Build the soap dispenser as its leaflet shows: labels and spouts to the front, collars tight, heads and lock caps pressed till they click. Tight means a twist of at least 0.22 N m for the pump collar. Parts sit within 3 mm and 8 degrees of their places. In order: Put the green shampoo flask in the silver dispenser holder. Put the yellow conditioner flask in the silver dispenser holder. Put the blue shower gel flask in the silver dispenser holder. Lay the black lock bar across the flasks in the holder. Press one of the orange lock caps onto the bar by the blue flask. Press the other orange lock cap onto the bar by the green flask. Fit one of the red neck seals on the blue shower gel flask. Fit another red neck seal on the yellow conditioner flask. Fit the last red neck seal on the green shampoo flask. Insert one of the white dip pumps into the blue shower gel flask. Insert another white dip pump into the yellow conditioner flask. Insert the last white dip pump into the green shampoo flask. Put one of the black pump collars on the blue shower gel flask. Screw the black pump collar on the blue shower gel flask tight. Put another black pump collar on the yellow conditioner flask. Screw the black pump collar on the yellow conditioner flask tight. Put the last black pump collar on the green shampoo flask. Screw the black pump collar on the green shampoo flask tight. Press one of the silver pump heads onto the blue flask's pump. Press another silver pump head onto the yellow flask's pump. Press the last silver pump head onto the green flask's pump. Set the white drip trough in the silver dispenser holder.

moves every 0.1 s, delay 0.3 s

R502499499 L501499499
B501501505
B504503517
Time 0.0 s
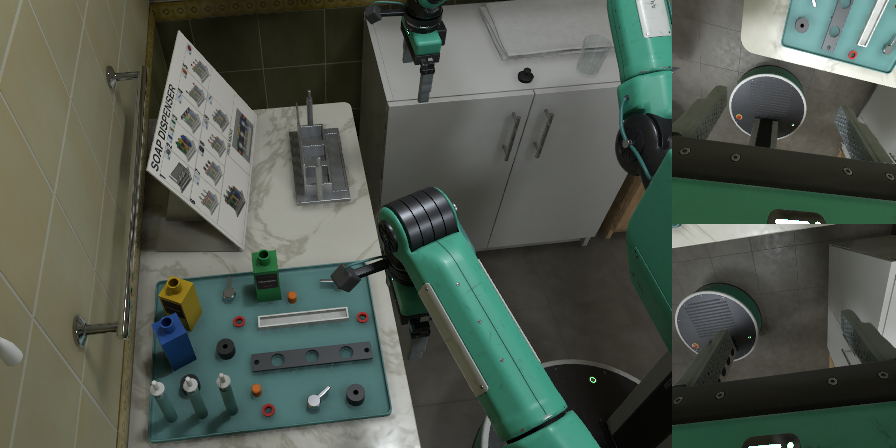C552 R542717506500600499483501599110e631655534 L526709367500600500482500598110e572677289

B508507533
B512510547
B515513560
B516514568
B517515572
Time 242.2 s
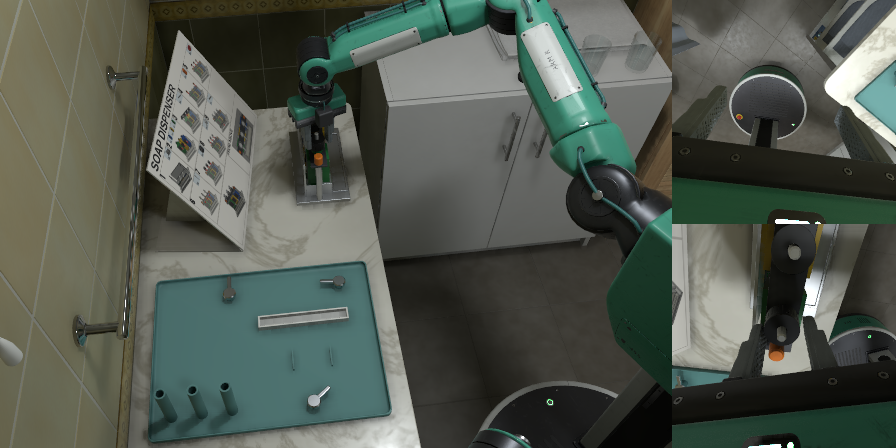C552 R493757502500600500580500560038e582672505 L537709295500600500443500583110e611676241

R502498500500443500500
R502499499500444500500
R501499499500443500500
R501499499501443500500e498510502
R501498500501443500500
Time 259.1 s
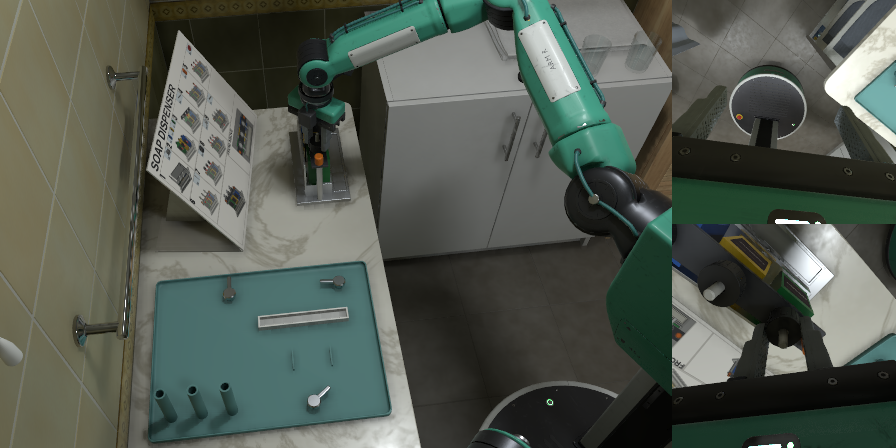C552 R492758502499600500578501437033e580667503 L537709295500600500444500583110e611676241

R503499499499505499500
hold
hold
R503499499500506499500
R503499499500513499500
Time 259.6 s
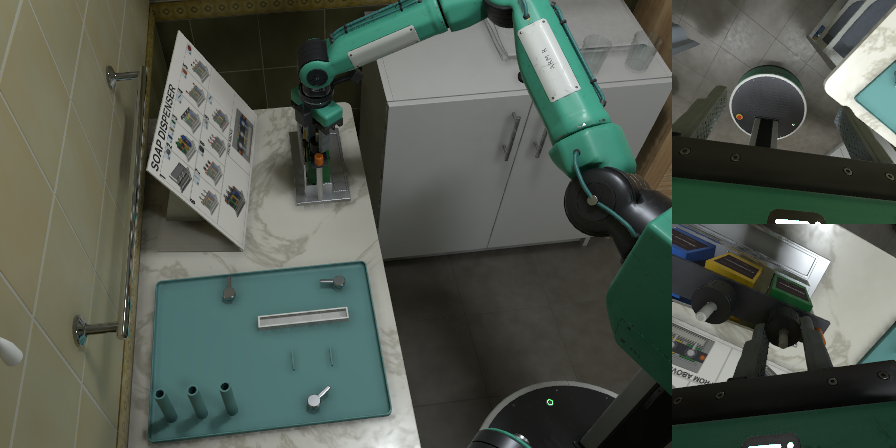C552 R492758502499600500565501424033e579666502 L537709295500600500444500583110e611676241

R503499499499515499500
R503499499499514499500
R503499499499511499500
R503499499499508499500
hold
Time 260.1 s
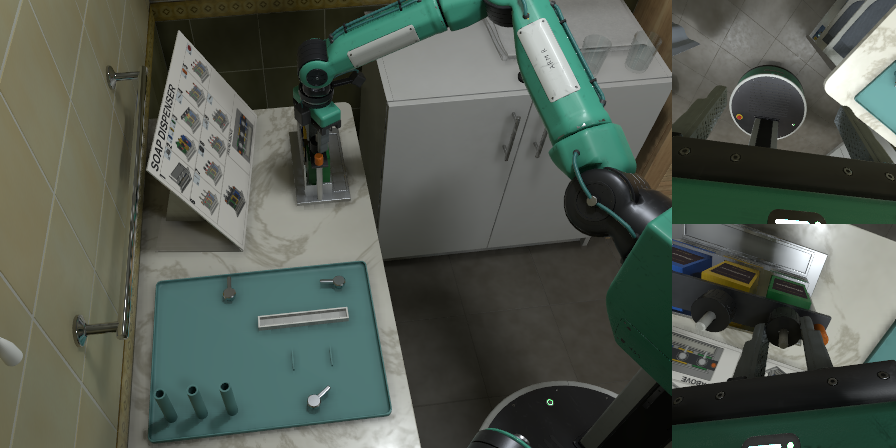C552 R492758502499600500550501414033e579665502 L537709295500600500444500583110e611676241

hold
R503499499500500499500
hold
hold
R502498500500500500500
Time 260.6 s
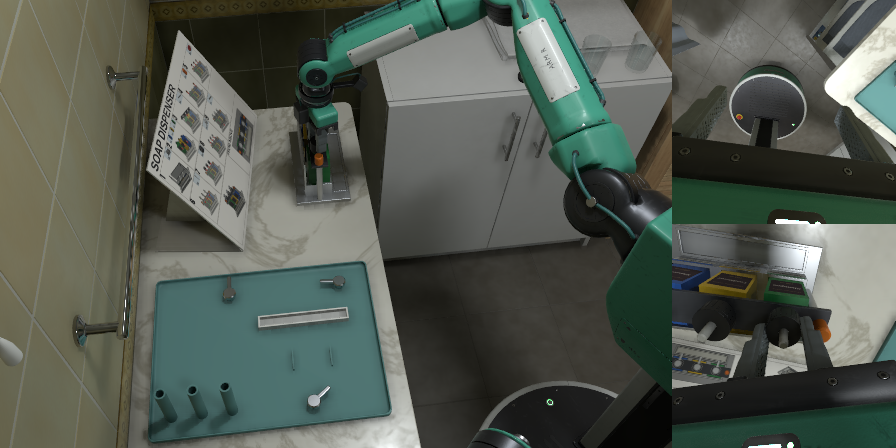C552 R492758502499600500541501409033e578664501 L537709295500600500443500583110e611676241

hold
hold
hold
R502499500500500500500
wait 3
R502499500500500500514
R502499500500500500506
hold
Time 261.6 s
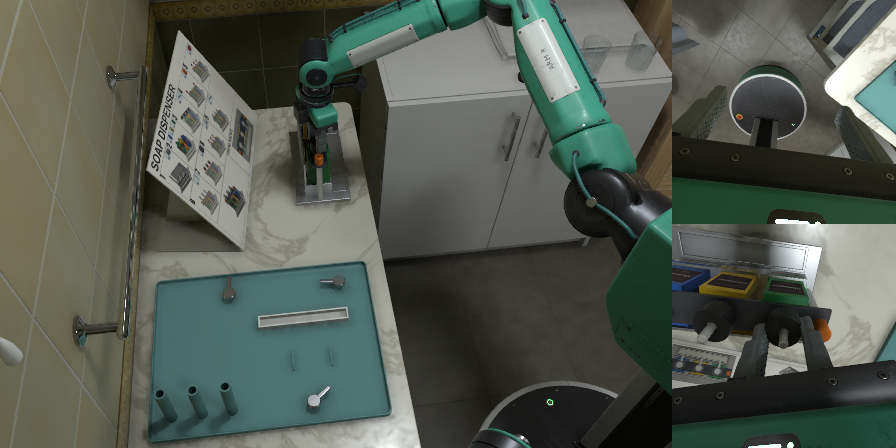C552 R492758502499600500540501408033e578664501 L537709295500600500444500583110e611676241

hold
R501497499500499500500
R501498499499488499500
R501499498499473499500
R502499498500463499500
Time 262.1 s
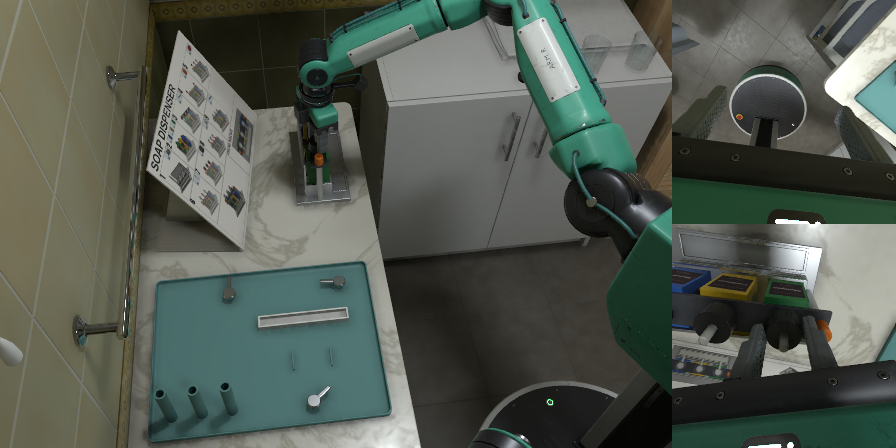C552 R492758502499600501540501408038e578664501 L537709295500600500443500583110e611676241

R502499499500460500500
R501499500500460500500
R501499500500460500500
R501499500500470500500
R502499500500486500500
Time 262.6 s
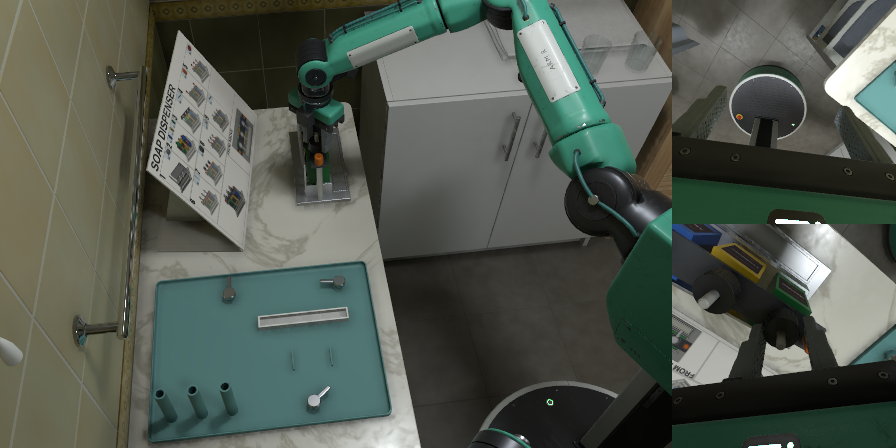C552 R492758502500600500585500448039e579668503 L537709295500600500443500583110e611676241

R502498500500496500500
R501498499500499500484
hold
hold
R502499500
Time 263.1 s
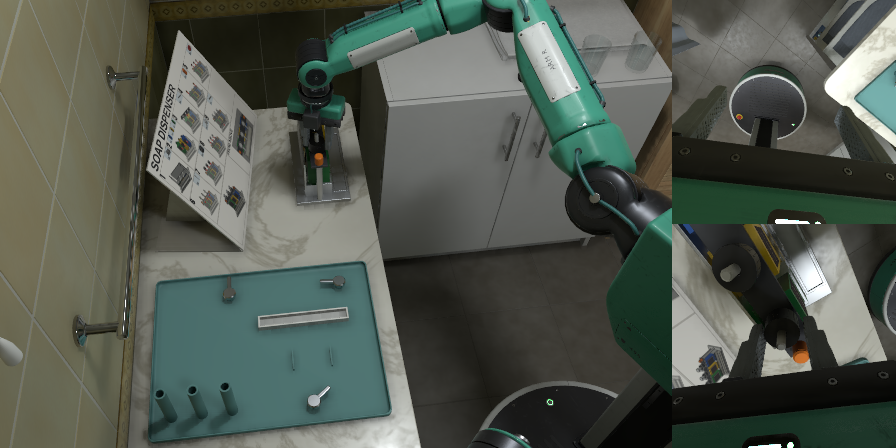C552 R492758502500600500597500474039e580669503 L537709295500600500444500583110e611676241

hold
R502499500500503501500
R502499500500507500500
R501499500500511500500
R501499500500514500500
R501499500500513500500
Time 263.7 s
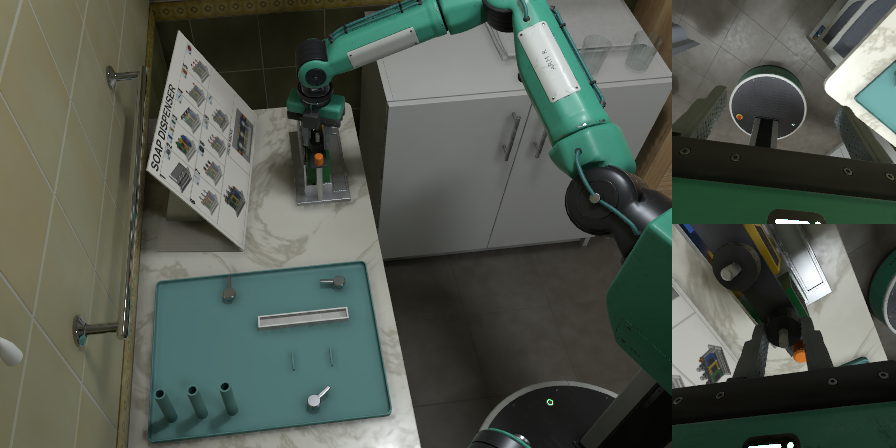C552 R492758502500600500596500471033e580669503 L537709295500600500444500583110e611676242

R502499500500510500500
R502499499501506501500
hold
R502499500500500500500
hold
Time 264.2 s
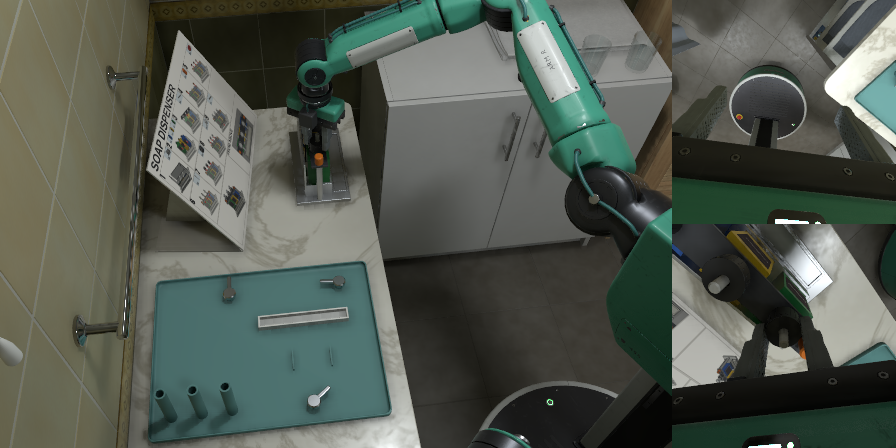C552 R492758502500600499588499453033e579668503 L537709295500600500444500583110e611676242

hold
R501499499500500500514
R502499499500500500506
hold
R501498500501487500500
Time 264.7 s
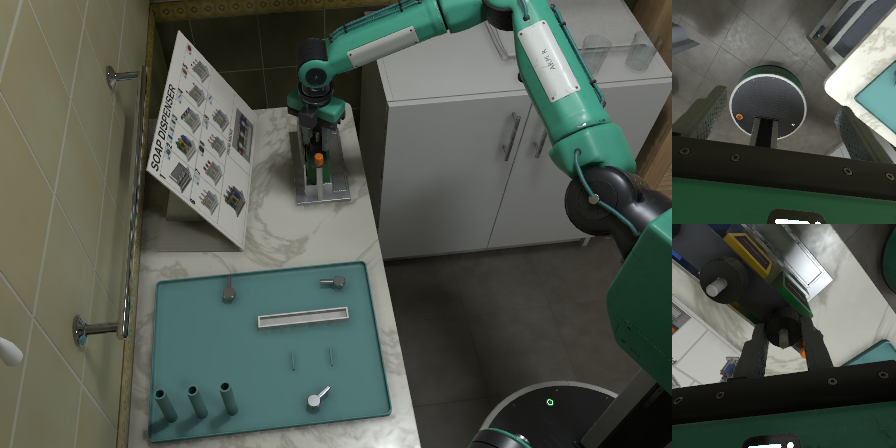C552 R492758502500600499588500452033e579668503 L537709295500600500444500583110e611676242

R501498500501467500500
R501499500500454500500
R501499500500450500500
R501499500500449500500
R502498500500448500500
